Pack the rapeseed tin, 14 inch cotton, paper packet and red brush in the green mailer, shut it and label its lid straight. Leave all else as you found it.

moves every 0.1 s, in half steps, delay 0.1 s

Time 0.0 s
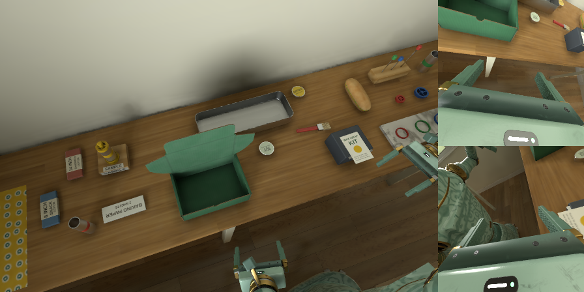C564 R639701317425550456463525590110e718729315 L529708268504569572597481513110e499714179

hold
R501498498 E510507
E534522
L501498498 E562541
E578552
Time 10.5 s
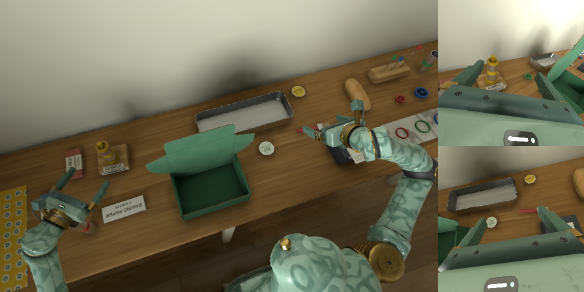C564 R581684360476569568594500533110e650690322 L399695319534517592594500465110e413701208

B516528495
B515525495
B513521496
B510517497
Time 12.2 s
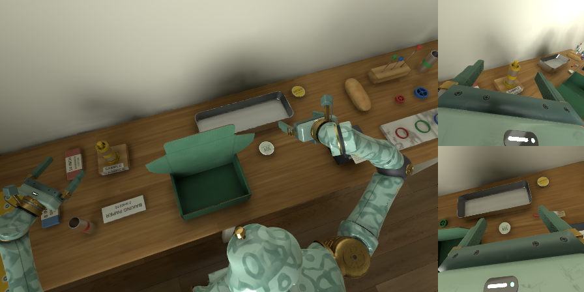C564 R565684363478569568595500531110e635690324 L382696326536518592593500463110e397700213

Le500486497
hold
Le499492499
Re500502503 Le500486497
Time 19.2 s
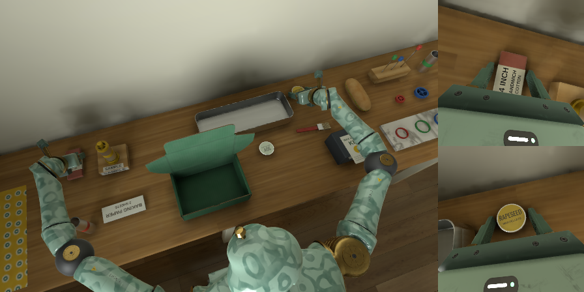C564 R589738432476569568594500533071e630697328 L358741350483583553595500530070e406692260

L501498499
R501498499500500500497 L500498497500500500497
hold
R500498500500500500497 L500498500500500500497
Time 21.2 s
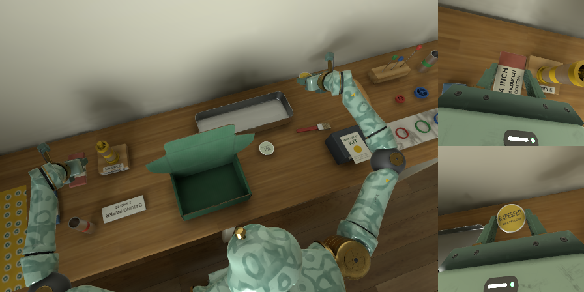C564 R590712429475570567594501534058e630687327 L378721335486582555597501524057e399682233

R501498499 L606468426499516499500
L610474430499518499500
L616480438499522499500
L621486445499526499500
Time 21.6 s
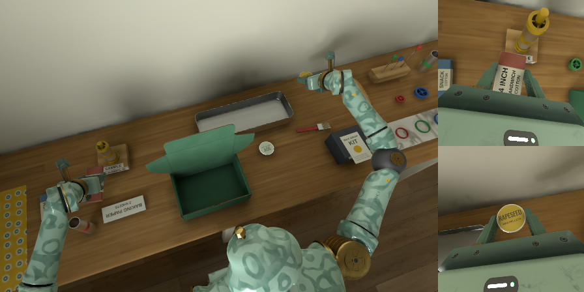C564 R590711429477570568594500533058e630687327 L401715321492582556599501512057e398686219

L624492451499530499500
L627496456499534499500
L630498462497538500500
L630500467497542500500
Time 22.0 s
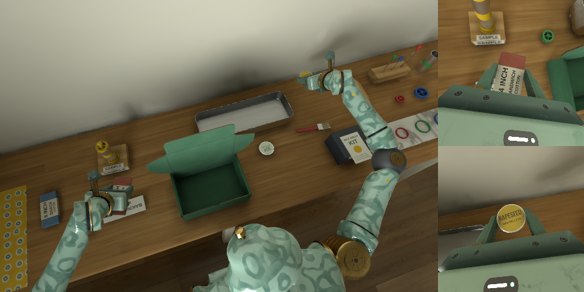C564 R590712429477570568594500533058e630687327 L427714312505582556599501489057e397687216

L630500473499546499500
L631500479499550499500
L628498487499554499500
L623498493499556499500e511460559
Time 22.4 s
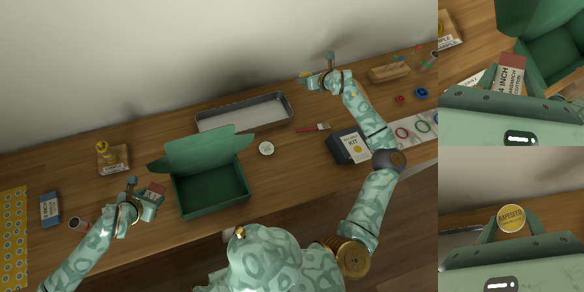C564 R590711429477570568594500533058e630687327 L451714308521583552592501460057e398684220

L612498505499554499500e516458569
L604496514500554497500
L594498524500556497500
L586498533500554497500
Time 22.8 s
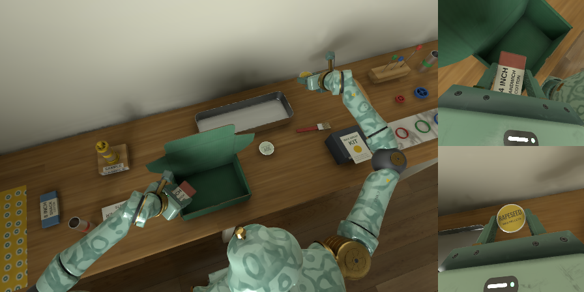C564 R590712429477570568594500533058e630686327 L473713310540583539569500428057e401676234

L577496538501552499500
L567496537501546499500
L551498528501536499500
L535498518500524497500e524492541
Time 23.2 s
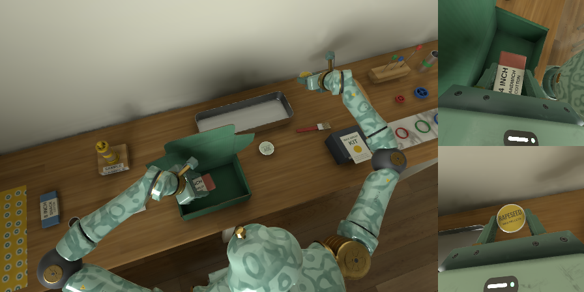C564 R590712429477570568594500533058e630686327 L489713318551583521538500407057e409673256

L519498509501514499500e514494521
hold
L501498499500500500500
L499498499
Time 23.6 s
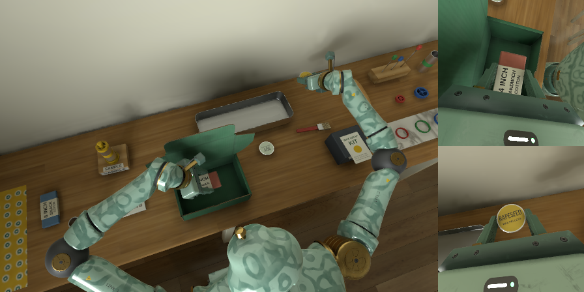C564 R590712429477570568594500533058e630686327 L492713319553583518532500405057e411672259

L501502499
L506524505
L510546512
L509566511500502500500
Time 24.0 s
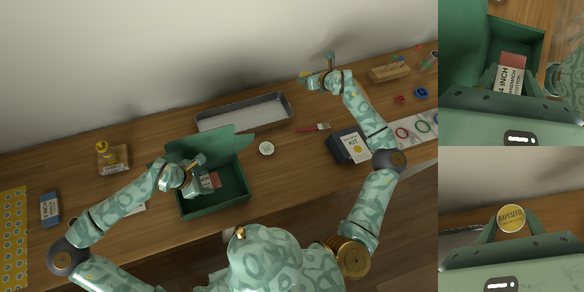C564 R590712429477569568594500533058e630686327 L493718321553583518532500405057e411674261

L506578505
L501578501
L500570500
L499552499
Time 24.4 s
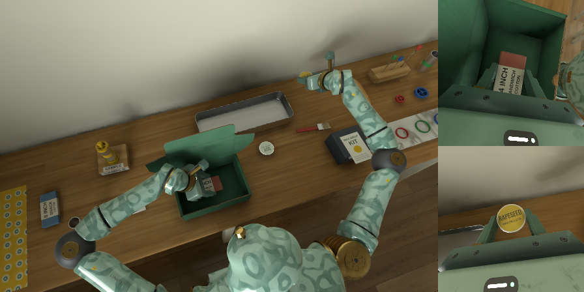C564 R590712429477570568594500533058e630686327 L494733321553583517531500405057e411680264

L500536497
L501516499
L501504499500500500513
hold
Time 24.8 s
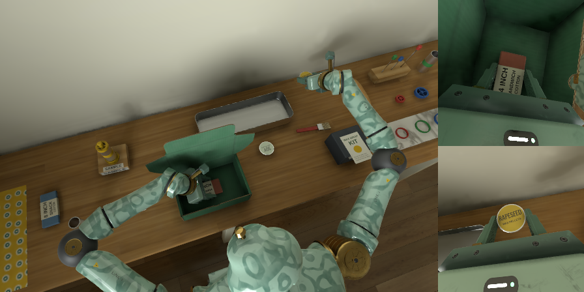C564 R590712429477570568594500533058e630686327 L494739321553583517531500405057e410684265

L499498499
hold
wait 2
L501468499e501482496
L500436497e504464490
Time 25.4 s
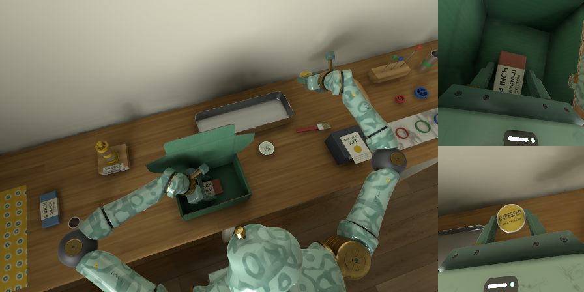C564 R590712429477570568594500533058e630686327 L494739321553583517531500405070e410684265

L494408495
L484398488500500500504
L459412465500500503500
L434436442497500506504
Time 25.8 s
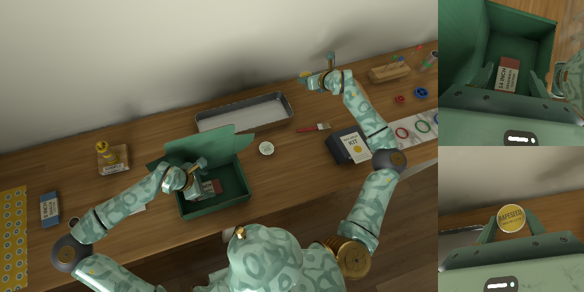C564 R590711429477569568594500533058e630686327 L492722320553583518531500405074e410676261

L410464426498500509500
L398486422496500510500
L387498431496500510500e467522397
L377502444495498512500
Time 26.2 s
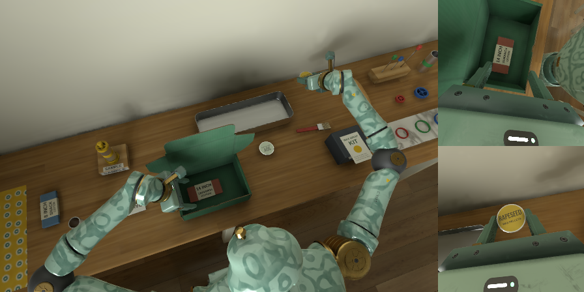C564 R590712429476569568594500533058e630687327 L472713305548586517532501405078e401677236

L372502456495498512500
L370502465495500512500
L367506476496500513500
L365512487495498514500e497514468
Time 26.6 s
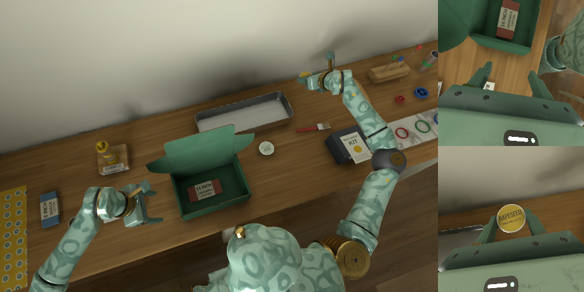C564 R590711429476569568594500533058e630687327 L445713296542590515533500406078e398684222

L367520503495498512500e499504486
L375530515495500512500
L406554522496500510500
L444574522498498509500
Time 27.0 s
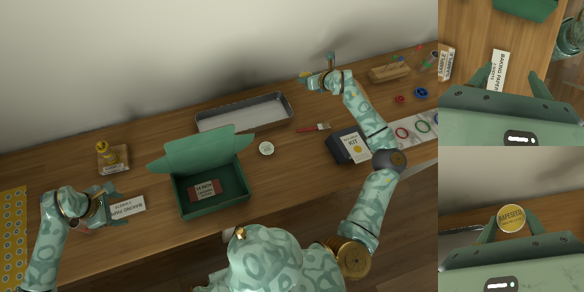C564 R590711429477569568594500533058e630686327 L418718297535593512533500406078e397685221

L482576516
L505562510
L510536504
hold
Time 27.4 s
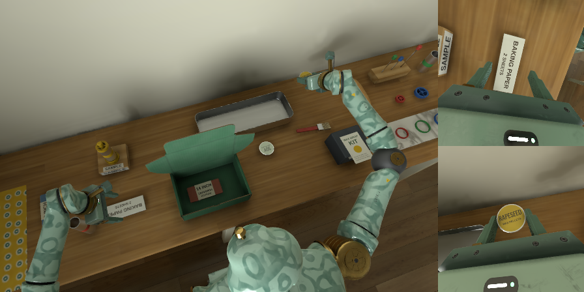C564 R590712429477570568594500533058e630686327 L415732300533594511534500406078e397689222

hold
hold
L510518507500502500497
L519536515500502500496
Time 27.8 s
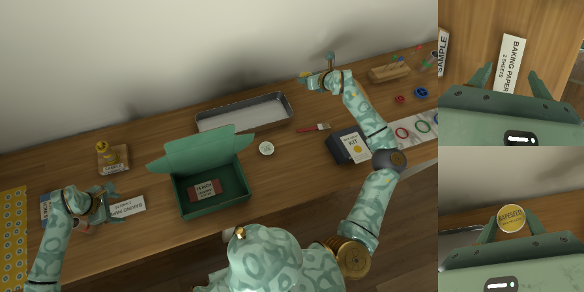C564 R590712429477569568594500533058e630686327 L415733301532594512534500406075e397689222

L516540512500502500497
L507532504
L503518500500500500497
hold
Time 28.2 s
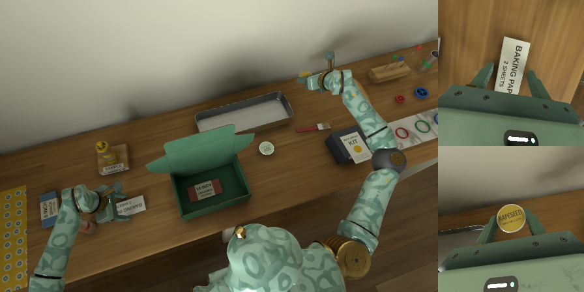C564 R590712429477570568594500533058e630686327 L418741303532594511533500405069e397690224

L500498500500500500497
hold
L500498497501500501497
hold
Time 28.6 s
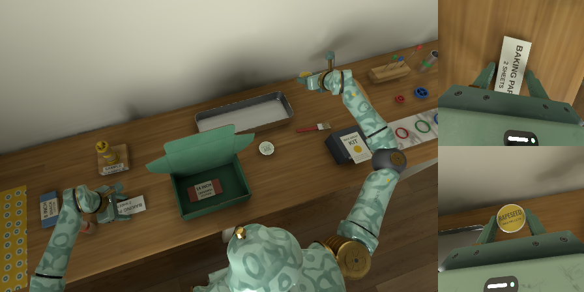C564 R590712429477569568594500533058e630686327 L418741303533594511533499406066e397690224

L501500499500500500497
hold
L500498500500500500497
hold
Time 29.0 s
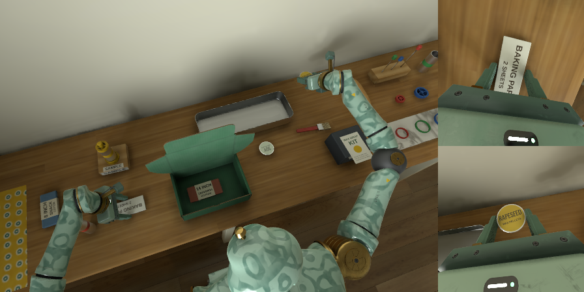C564 R590712429477570568594500533058e630686327 L418741303532594511533500406060e397690224

L501498499500500500497
hold
L500500497500500500497
hold
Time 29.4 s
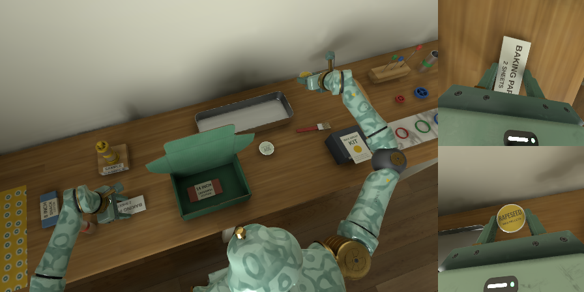C564 R590712429477569568594500533058e630686327 L418741303532594511533500406054e397690224

hold
L500500500
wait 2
L501468499
Re500498500 L507436495e504478498
